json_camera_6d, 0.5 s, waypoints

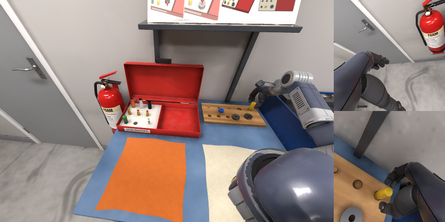R 494 -42 697, 0 74 67, 11 -67 74, 40, tips 15 20 125, 24 74 126, 6 74 126, -10 40 66, -21 39 60. L -480 -11 271, 0 74 67, 41 61 -68, 96, tips 15 12 123, 21 -106 124, 4 -106 125, -13 -107 122, -28 -104 102. Base. Head -24 42. Camera 1352, 0 -74 -67
{"right": {"position": [0.494, -0.042, 0.697], "rotation": [-0.993, -0.076, 0.086, 0.115, -0.667, 0.737], "gripper": 0.040, "thumb": [0.015, 0.020, 0.125], "index": [0.024, 0.074, 0.126], "middle": [0.006, 0.074, 0.126], "ring": [-0.010, 0.040, 0.066], "little": [-0.021, 0.039, 0.060]}, "left": {"position": [-0.480, -0.011, 0.271], "rotation": [0.914, -0.273, 0.301, 0.406, 0.612, -0.679], "gripper": 0.096, "thumb": [0.015, 0.012, 0.123], "index": [0.021, -0.106, 0.124], "middle": [0.004, -0.106, 0.125], "ring": [-0.013, -0.107, 0.122], "little": [-0.028, -0.104, 0.102]}, "base": [0.000, 0.000, 0.000], "head": [-0.418, 0.734]}

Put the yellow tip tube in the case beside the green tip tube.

{"right": {"position": [0.493, -0.039, 0.700], "rotation": [-0.993, -0.075, 0.087, 0.115, -0.667, 0.736], "gripper": 0.027, "thumb": [0.015, 0.025, 0.125], "index": [0.024, 0.066, 0.126], "middle": [0.006, 0.068, 0.126], "ring": [-0.010, 0.040, 0.065], "little": [-0.022, 0.040, 0.059]}, "left": {"position": [-0.480, -0.011, 0.272], "rotation": [0.914, -0.273, 0.301, 0.406, 0.612, -0.679], "gripper": 0.096, "thumb": [0.015, 0.012, 0.123], "index": [0.021, -0.106, 0.124], "middle": [0.004, -0.106, 0.125], "ring": [-0.013, -0.107, 0.122], "little": [-0.028, -0.104, 0.102]}, "base": [0.000, 0.000, 0.000], "head": [-0.417, 0.735]}
